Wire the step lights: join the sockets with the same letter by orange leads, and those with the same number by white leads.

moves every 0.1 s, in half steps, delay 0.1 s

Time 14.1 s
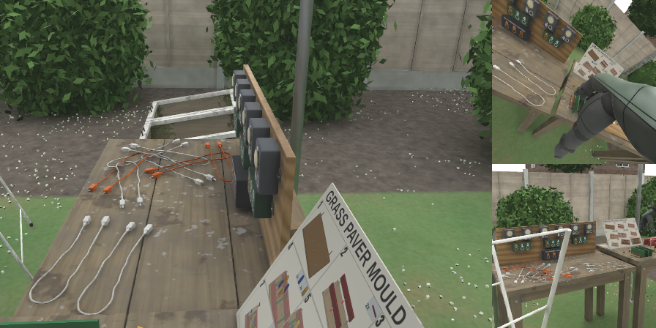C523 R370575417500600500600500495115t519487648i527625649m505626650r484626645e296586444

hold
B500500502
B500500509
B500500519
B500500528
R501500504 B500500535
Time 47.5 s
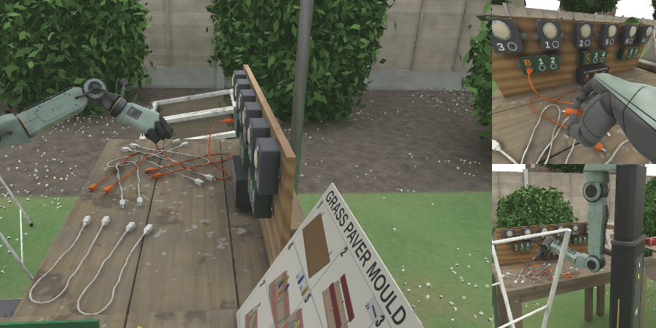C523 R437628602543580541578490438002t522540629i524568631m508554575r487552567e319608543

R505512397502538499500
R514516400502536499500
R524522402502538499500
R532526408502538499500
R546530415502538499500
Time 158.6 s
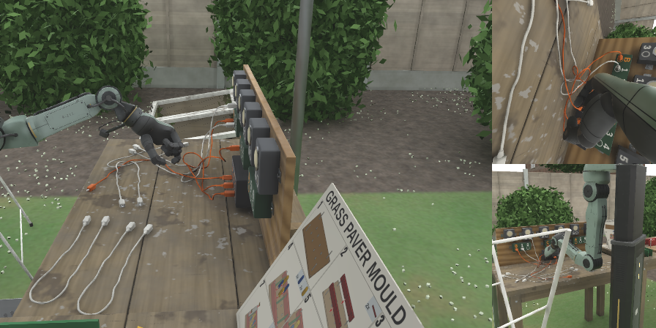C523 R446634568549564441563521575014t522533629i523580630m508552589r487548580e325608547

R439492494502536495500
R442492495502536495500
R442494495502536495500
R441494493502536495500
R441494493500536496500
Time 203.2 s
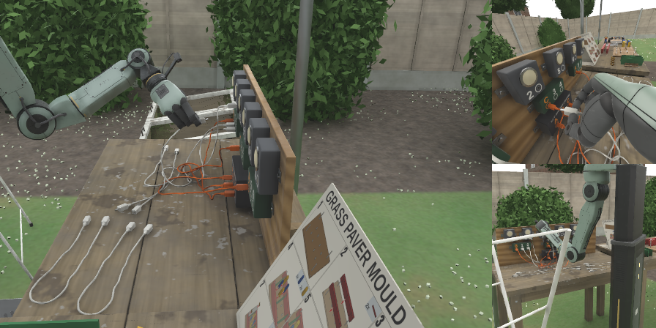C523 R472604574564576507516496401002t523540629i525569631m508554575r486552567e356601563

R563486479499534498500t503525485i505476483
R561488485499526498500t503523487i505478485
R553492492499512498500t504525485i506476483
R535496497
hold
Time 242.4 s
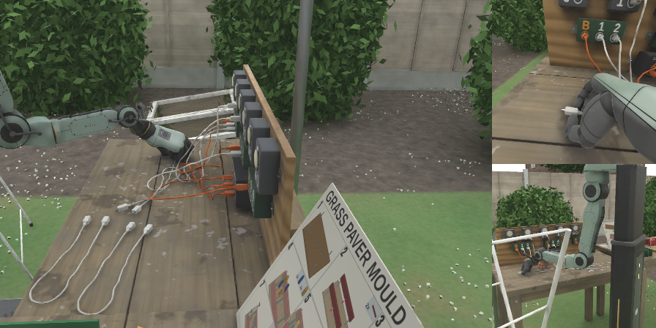C523 R446655635511585551599495486007t523537628i524575631m508553590r487549579e338606557

Ri501494499
Ri501494500
Rt499501501i500495500
Rt500502499i501495498m500500499
Rt501514494i503486492m500500497r500500497
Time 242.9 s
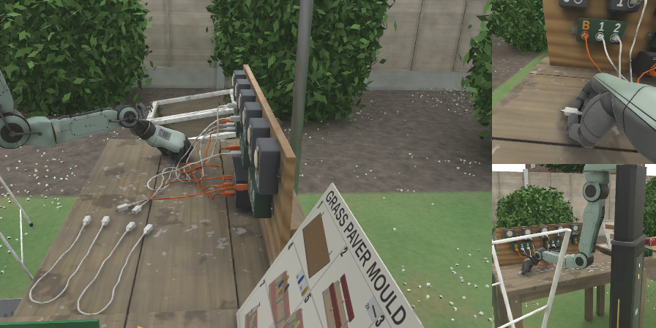C523 R446655635511585551599495486003t523539628i524570631m508553589r487549579e338606557

Rt502523488i505478485m500500496
Rt502525487i504477484m500500496r500500496
Ri504476484m500500496r500500497
Rm500500496r500500497
Rm500500496r500500497
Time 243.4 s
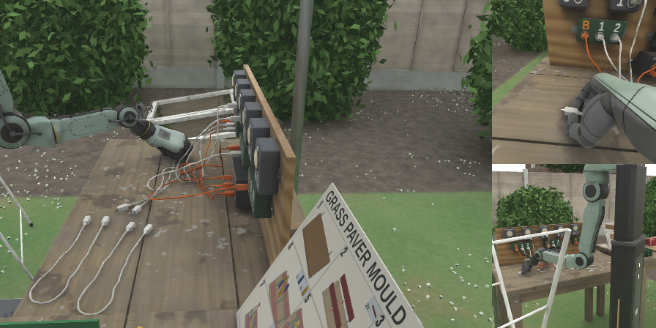C523 R446655635511585551599495486002t523540628i525569631m508553583r487549574e338606557

Rt503525486m500500496r500501497
hold
Rm500500497r500501497
Rm500500497r500501497
hold
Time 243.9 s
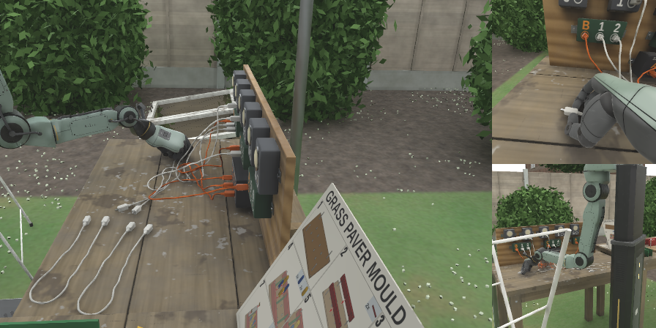C523 R446655635511585551599495486002t523540628i525569631m508553578r487550570e338606557

R500504500m500501498r500501498
R500492500
R500478500
R500460500501504502500t502522488i504479486m500501499r500501499
R500450500500512506500t501517491i503483489m500501497r500501498
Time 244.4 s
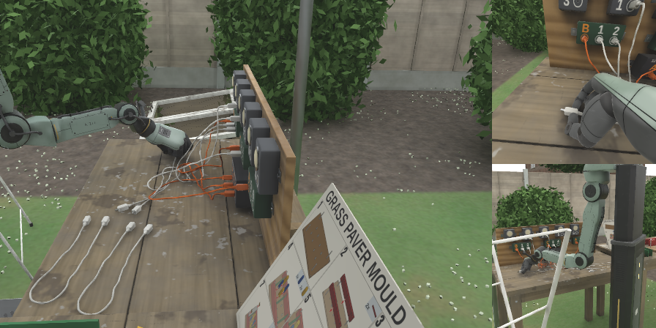C523 R446650635512585551599496485002t523540629i525569631m508554576r487551568e338606557

R503450501502520510500t501513494i502486492
R505454502504528511500t501515492i502484490m500500499
R506456504505532513500t502518491i503482489m500500501
R506456504506534515500t502520489i504480487r500500501
R506456504508534514500t503523487i501479485
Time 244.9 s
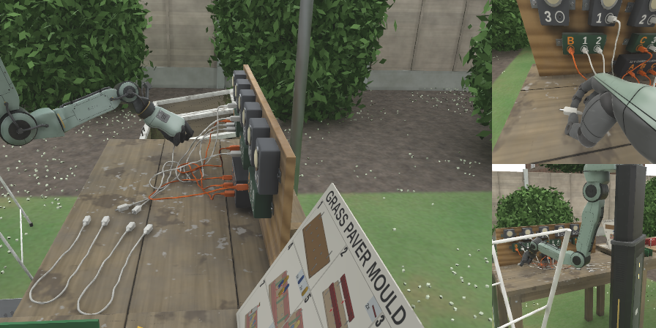C523 R447637635515585551591508460002t522541628i527568631m508555574r487552566e343605562

R510456503507532512500t504525486i503476483m500499501
R512458504507532512500
R513458506509532512500t505525485
R514458507511532511500i505476482
R516460507511532511500
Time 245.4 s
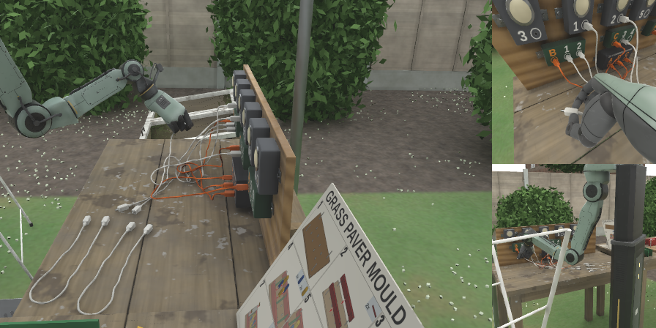C523 R450625636523582553573522435001t521541629i525569632m508554575r486552567e351601570

R517462506511532511500
R520464507511532511500
R522464506510532509500
R522464506512532508500
R524468508514532507500t504526485i505474482
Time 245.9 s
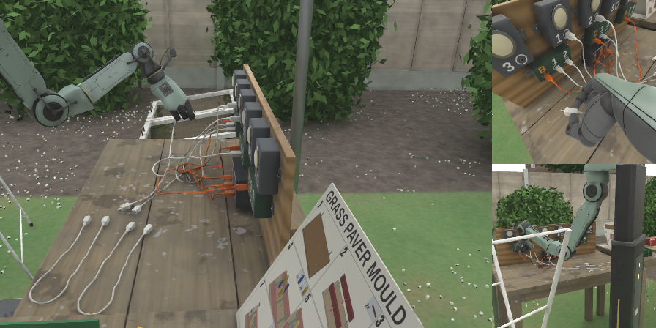C523 R456615638532578553547536419001t522541629i525569632m508554575r486552567e360595579

R526468507513534506500
R528470506512534504500t504525486i505475483
R529472508512532504500t504526485i505475482
R533474508512532504500t504522488i505478485
R535476508514532503500t503518491i503481488m500501498r500501498
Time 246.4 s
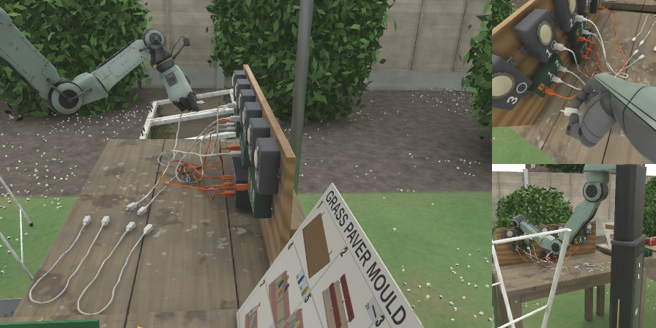C523 R464608640544574551521547414001t521541629i525569632m508554575r486552567e368589585

R535480508514532503500t503514493i503485491
R537484507513532501500t503515493i503484491m500500499r500500499
R539486506513530499500t502517492i502482489m500500501r500500501
R542488507513526499500t503520490i503480487
R543492507506516500500t503522488i502478485r500500501
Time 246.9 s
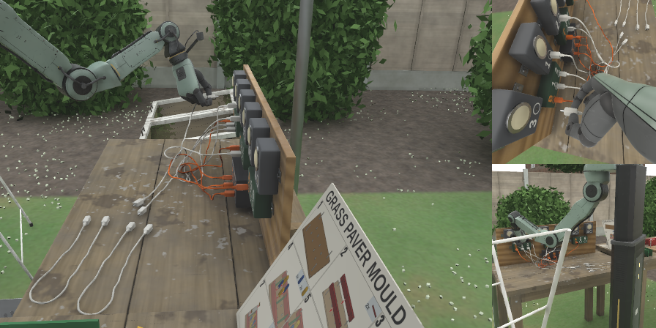C523 R475603641558568545495558419002t522541629i526568632m508554574r486552566e377580591

R540496504t503520490i503480487
R524496501500500500500t504522488i505478485
hold
Rt504520490i504480487
R498500501t503515492i503484490r500500499
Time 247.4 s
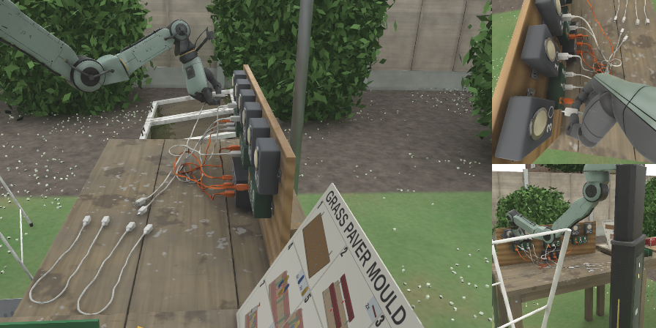C523 R482602642560567543492559420002t521541629i524569632m508555575r486552567e383574593

Rt503514494i503485492
Rr499500500
Rr500500501
hold
hold
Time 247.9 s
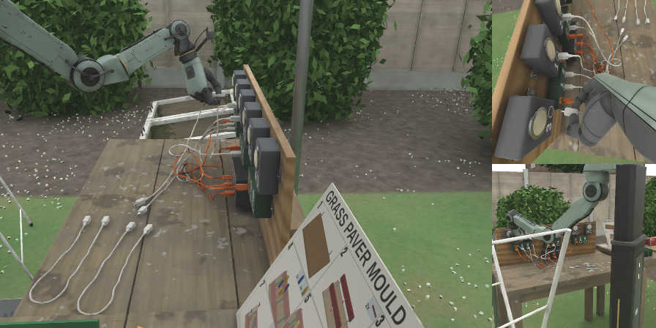C523 R482602642560567543492559420002t521540629i524569633m508555575r486552567e382574593

hold
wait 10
R512494502500494506500
R520490503501486513500
R522490500499486513500t503517492i503483490m500499501
R517494500499490509500t503514493i503485491
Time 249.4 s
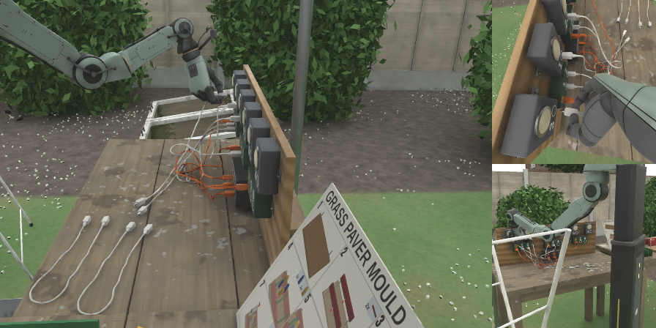C523 R484601643553570547493559420002t521540629i524569633m508555575r486552567e387569593

R513496501500494504500
R508500503
R507500502
R509498501
R511498500t503515493i502484490
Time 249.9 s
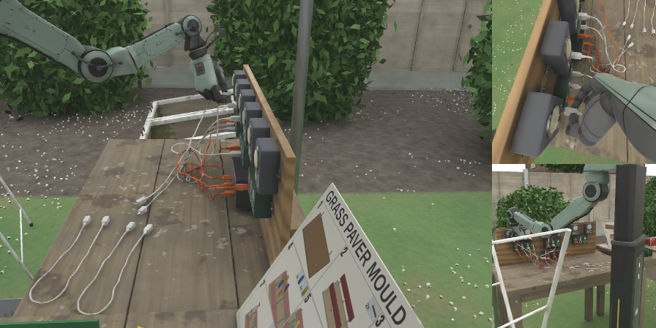C523 R487600643549572549495558419001t521541629i526569633m508554576r486552567e390566594

R511500500t503518491i502482488
Rt504520490i504479487
R507500502t504523488i505477485
Rt505525486i505475483
Rt505527484i506473480
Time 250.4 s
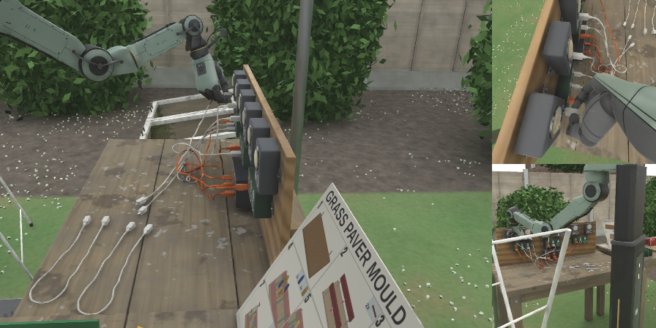C523 R488600643549572549495558419001t520541629i524569633m508554576r486552567e390566594

Rt506527484
hold
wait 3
R505498502499500503500
R508498503500502504500
R510498503
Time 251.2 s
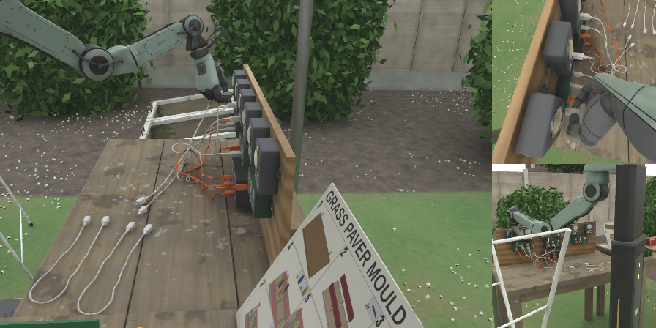C523 R488600643548573548494558419001t520541629i524569633m508554576r486552567e391564594

R512498502501500502500
R512498502
R513500501
hold
R510500503
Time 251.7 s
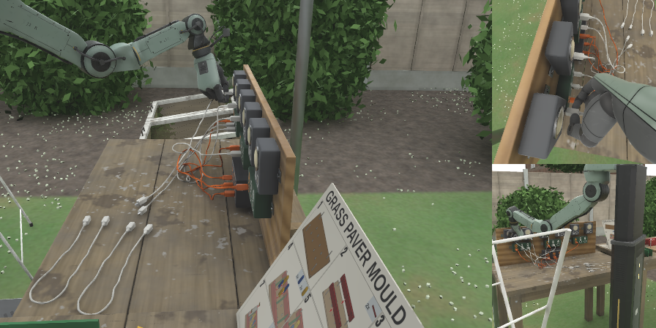C523 R489600643548574548492558419001t519541629i524569633m508554576r486552567e392563594

hold
hold
hold
hold
hold
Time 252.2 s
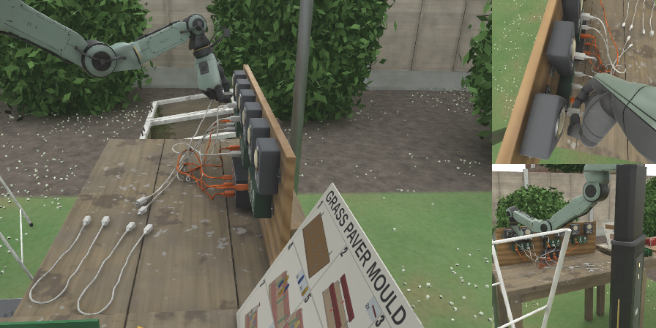C523 R489600643548574548492558419001t519541629i525569633m508554576r486552567e393563595

hold
hold
R507498502501498502500
R507498502500496504500
R509498501
R510498503
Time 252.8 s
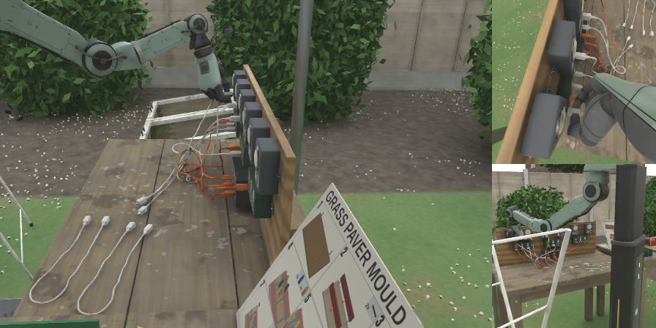C523 R490600643545575549493558419001t519541629i525569633m508554576r486552567e393561595

R510498503
R510498503
hold
hold
hold
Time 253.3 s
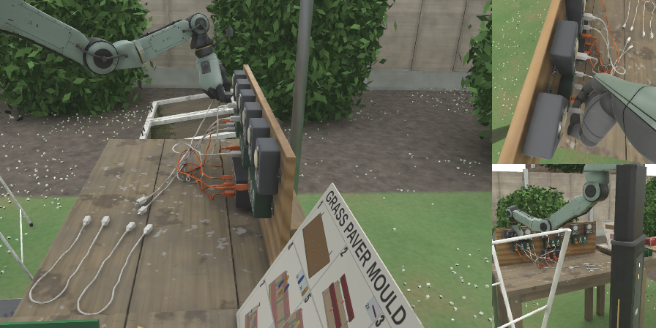C523 R490600643545575549492558419001t519541629i524569633m508554576r486552567e394561595

R508498503501500497500
hold
R510498503
R512498504
R514498503
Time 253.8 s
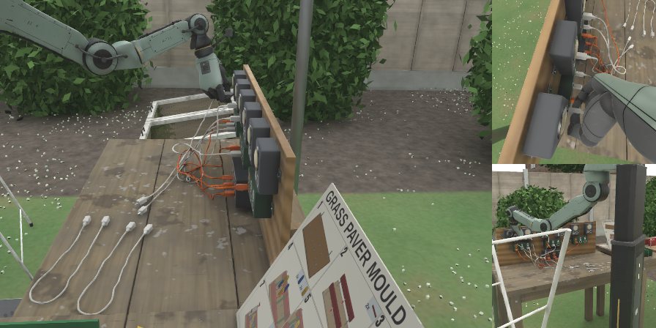C523 R490600643546574549493558419001t519542629i524569633m508554576r486552567e394561595

R514498503
hold
hold
R517500504499498498500
hold
R512500502
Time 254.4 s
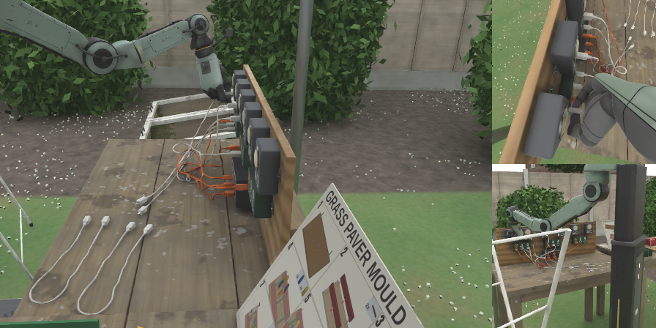C523 R491600644546574549493558419001t519542628i524569633m508554576r486552567e394561595

R513498501501500497500
hold
R514496503
R515496505
R514498507
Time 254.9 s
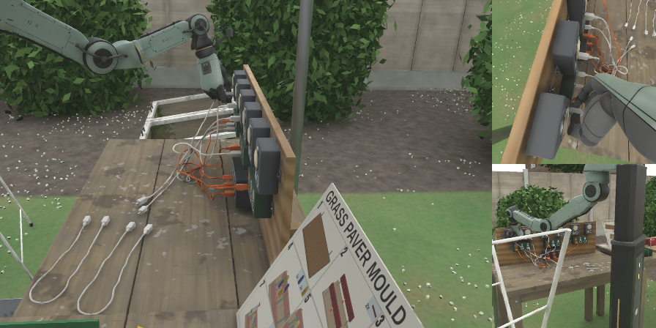C523 R491600644546574549493558419001t519542628i524569633m508554576r486552567e394560595

R515498505
hold
hold
R510498503
R505498502
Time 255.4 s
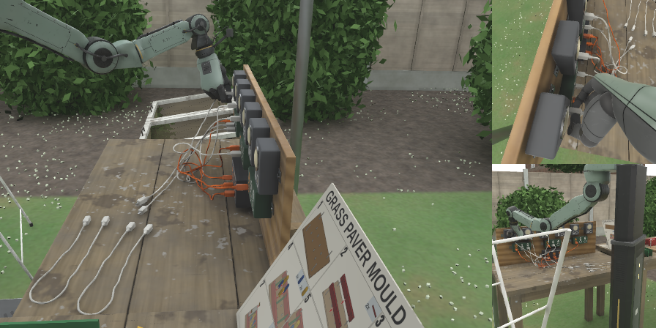C523 R491600644547574549493558419000t519542628i524569633m508554576r486552567e394561595

R501498502
R496498501
R496498501
R496498501
hold
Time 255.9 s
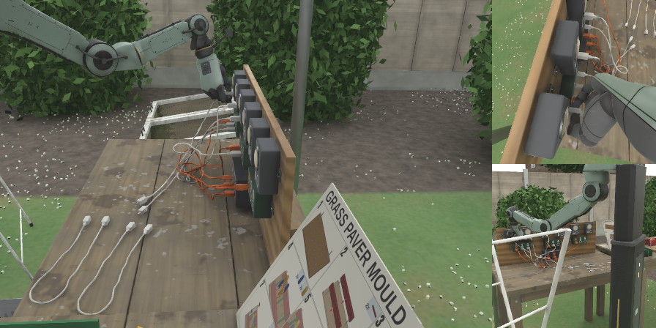C523 R491600644547573549494558419001t519542629i525569633m508554576r486552567e393562594

hold
R503498501
R507498502
R510498503
R510498503
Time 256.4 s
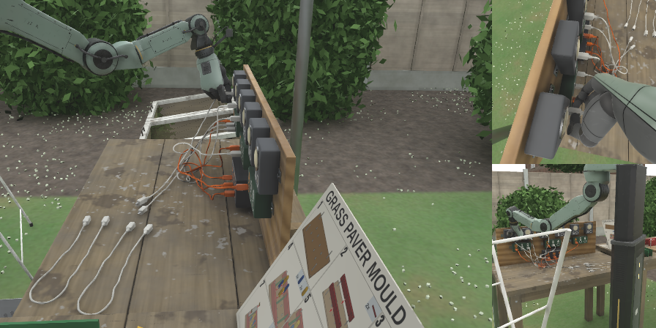C523 R491600644546574549494558419000t519542628i524569633m508554576r486552567e394561595

R507498502
R503498501
R501498502
hold
hold
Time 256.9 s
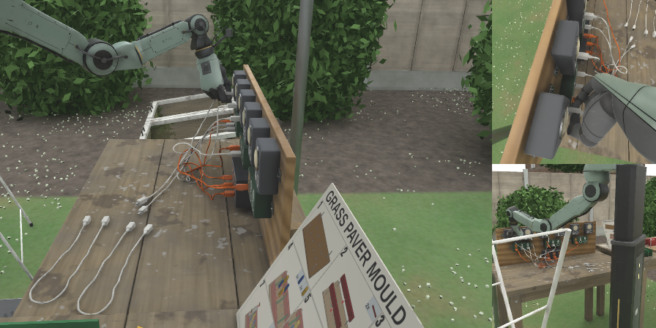C523 R491600644547574549494558419001t519542628i524569633m508554576r486552567e393562595

R500500500
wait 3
Rt506525486i505475482r500499501
Rt505514493i503486489m500499505r500498504
Rt504499500i500502496m500498509r500497509
Rt502491500i498511498m500499508r500497511
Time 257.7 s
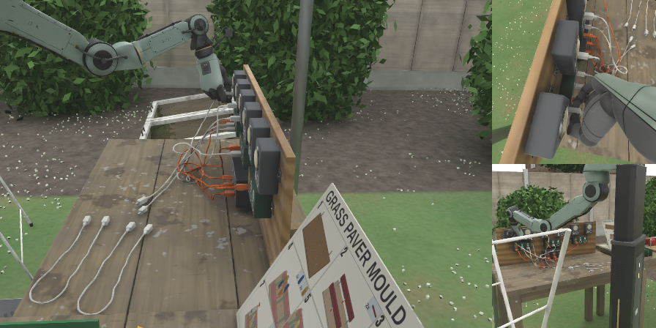C523 R491600644547573549494558419000t520542628i526569632m508553578r487551569e393562594

Rt502490501i497512499m500500508r500498509
Rt501490501i497511500m500501506r500500507
Rt500497500i499503500r500500505
hold
R496498500i500498500m500500501
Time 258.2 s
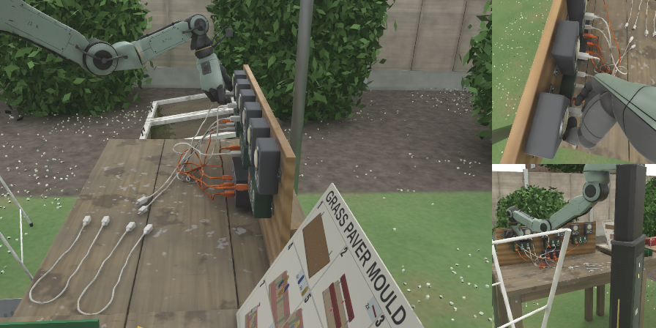C523 R491600644547573549494558419016t522532629i523581630m508553589r487548583e393562594

R488496496
R477492492498498501500r500500499
R463488487496496500500r500500497
R455486483491490499500
R457488483483482500500
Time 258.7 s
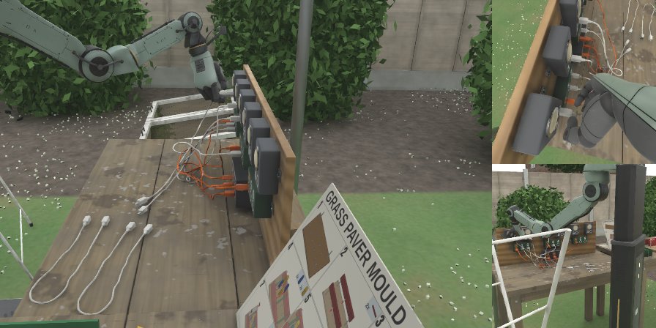C523 R485598641545575549496556417015t522532629i523581630m508553590r487548581e390566593

R458488482477476501500
R460490481474474500500
R459490478474474500500
R460490475474474500500
R459494473475474497500
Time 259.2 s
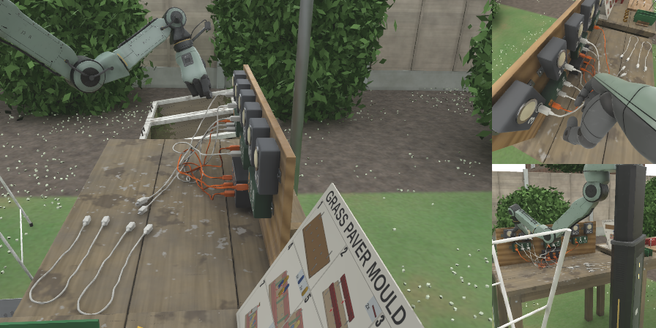C523 R471595634534585539519535408015t522532629i523581630m508553590r487548580e381576592

R462496468475474497500
R462498463475474497500
R466498462474474495500
R466500458473474496500
R466502453473476496500
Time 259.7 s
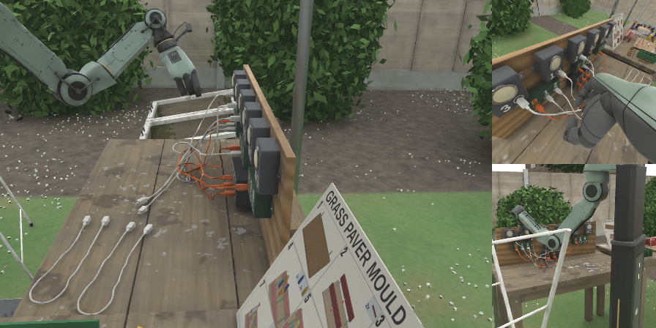C523 R461594624530592526544511411015t522532629i523581630m508553590r487548580e371586587

R467506449474476495500
R468508446474476495500
R470510441473476498500
R470512435471478498500
R469516428470480501500
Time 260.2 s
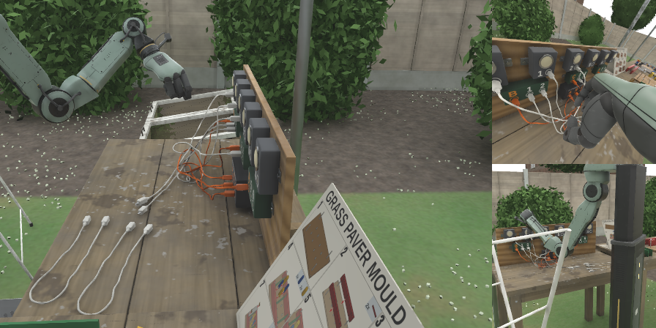C523 R452597607528595508563488423015t522532629i523581630m508553590r487548580e359596577

R470520424469482504500
R472522419468484506500
R474524418468490511500
R476528417468494517500
R479530420469498521500
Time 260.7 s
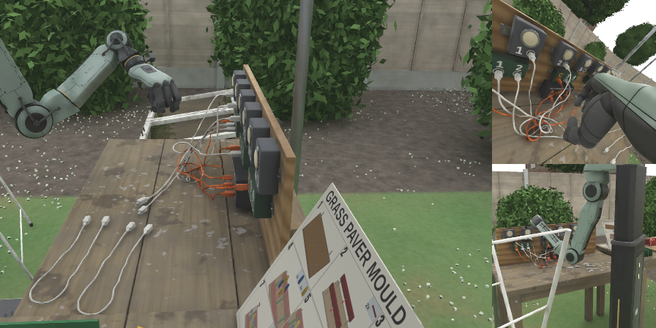C523 R444603583520596483574474439015t522532629i523581630m508553590r487548580e349603565

R483530425472502522500
R485530430474504526500
R487530434474506527500
R489530440477506528500
R493532445479506528500
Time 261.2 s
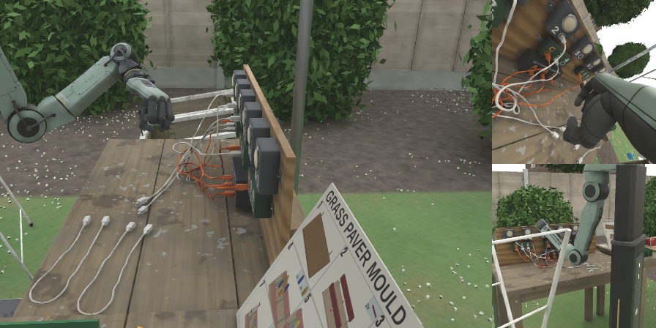C523 R439611565499592462578477442015t522532629i523581630m508553590r487548580e348604562

R495534448479508530500
R496536452482508531500
R497538454482508531500
R500540457482506531500
R502542461485504532500
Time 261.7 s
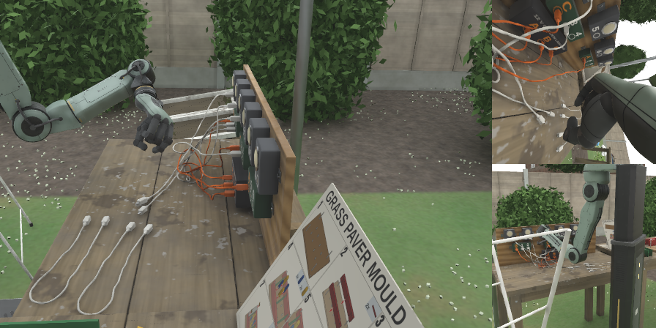C523 R436621549467577446579491439015t522532629i523581630m508553590r487548580e355602561

R501548465486504531500
R504554473488504529500
R505554479490504523500
R504548488
R502538495501500502500
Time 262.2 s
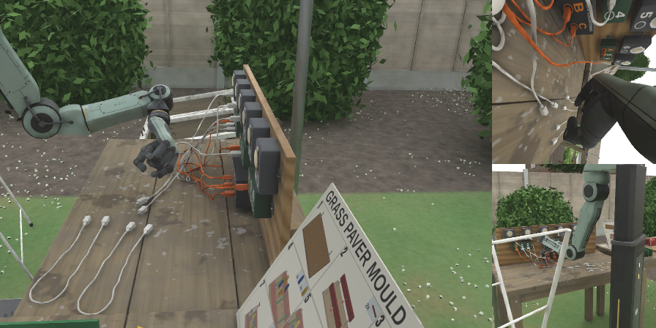C523 R436633542448562440577503437015t522532629i523581630m508553590r487548580e361600561

R499518498
hold
hold
hold
hold
hold
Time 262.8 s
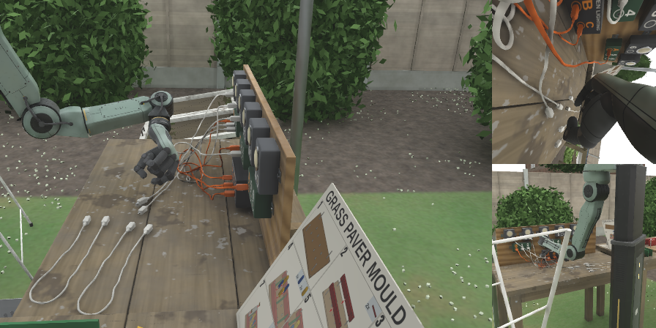C523 R436637541449562441577504437015t522532629i523581630m508553590r487548580e361600561

R491526499500492500500t500503500i500497500
R483550496500486500500t500505500i500495500
R481556495499488498500
R488550496499490498500i500497500
R492540497t500500499i500498499r500500499
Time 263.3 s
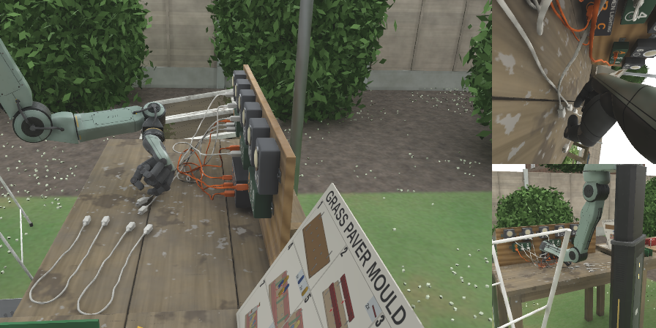C523 R434647541454562437582503443009t522537629i523576631m508553590r487548580e355602559

R496530500t501507497i502491496m500500497r500501497
R500520500t500499500i500499500m500499500r500501500
R500512500t500502499i500497499m500500499r500500501
Rt500498502i499504502m500500502
Ri499504502
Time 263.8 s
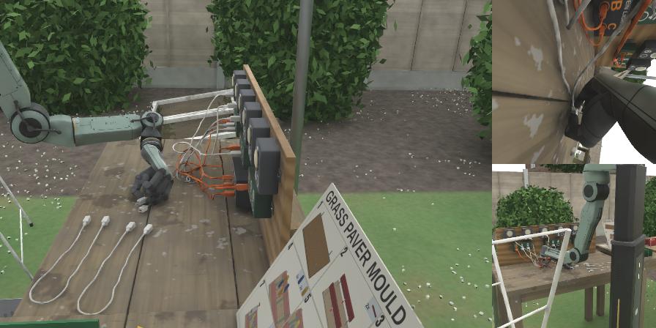C523 R433653540455562436583503445004t522539627i524572629m508552589r487549580e353603559

hold
Ri499504502
hold
Rt500503500i500499501
Rt500506500i500495500
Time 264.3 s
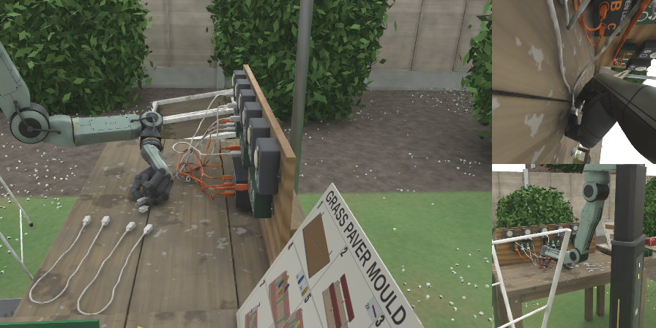C523 R433653540455562436583503445006t522538629i524575631m508552590r487548580e353603559

Ri501495500
R499502498i501494500
Rt501503497i501494497m500500499r500500499
Rt502513492i503485492m500500497r500500497
Rt503523486i505477485m500499496r500500496
